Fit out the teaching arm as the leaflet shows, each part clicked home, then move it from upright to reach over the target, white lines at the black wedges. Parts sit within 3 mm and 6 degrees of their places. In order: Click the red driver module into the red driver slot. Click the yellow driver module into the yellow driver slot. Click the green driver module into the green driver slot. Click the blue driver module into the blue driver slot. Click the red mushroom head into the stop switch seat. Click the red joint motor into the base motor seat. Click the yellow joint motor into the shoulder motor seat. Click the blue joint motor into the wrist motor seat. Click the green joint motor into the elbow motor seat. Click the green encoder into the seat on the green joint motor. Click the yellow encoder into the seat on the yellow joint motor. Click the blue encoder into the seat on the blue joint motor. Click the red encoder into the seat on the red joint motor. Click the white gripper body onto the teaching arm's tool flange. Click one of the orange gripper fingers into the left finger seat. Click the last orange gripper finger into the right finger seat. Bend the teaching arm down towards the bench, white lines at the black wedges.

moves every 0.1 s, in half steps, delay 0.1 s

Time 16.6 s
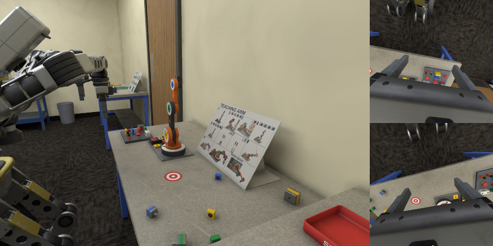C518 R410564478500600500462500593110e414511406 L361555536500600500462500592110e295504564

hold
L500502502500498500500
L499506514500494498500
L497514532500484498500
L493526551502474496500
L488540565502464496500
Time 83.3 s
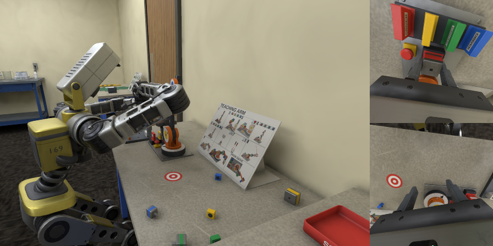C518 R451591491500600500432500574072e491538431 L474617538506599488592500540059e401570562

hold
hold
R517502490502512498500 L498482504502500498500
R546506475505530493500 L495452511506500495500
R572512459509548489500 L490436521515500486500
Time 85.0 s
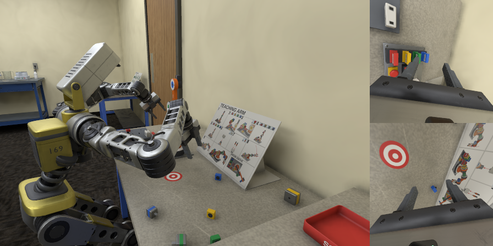C518 R516601454533592523563460567072e477571374 L463584559547577544575439525060e378551574

R601512444534560501500
R601514442536558502500
R601512444538558502500
R601512444541558504500
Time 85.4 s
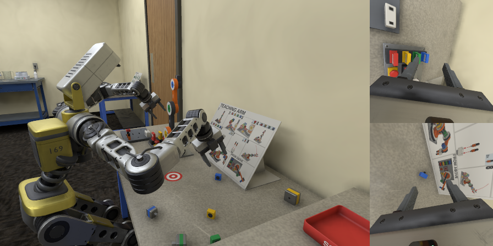C518 R537604442543585529584450521072e472575369 L463584558548576544575439525060e378551574

R601512444543556506500e494514499
R601512444545554506500e500508500
R601508446547552505500
R599510446547550507500
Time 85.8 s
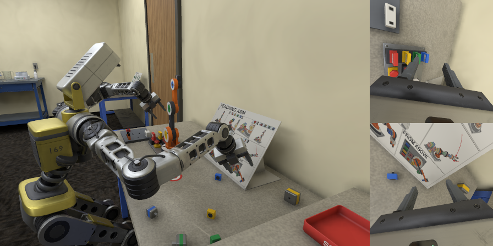C518 R559607429553577535585456470072e472576369 L463584558547576544575439525060e378551574

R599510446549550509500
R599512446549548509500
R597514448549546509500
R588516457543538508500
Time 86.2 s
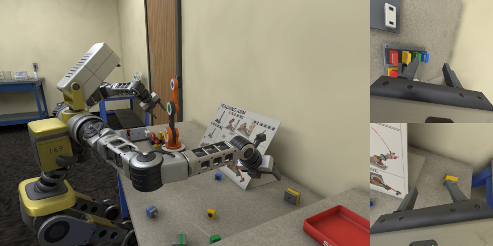C518 R579610417561568541569481430072e478572375 L463584558547576544575439525060e378551574

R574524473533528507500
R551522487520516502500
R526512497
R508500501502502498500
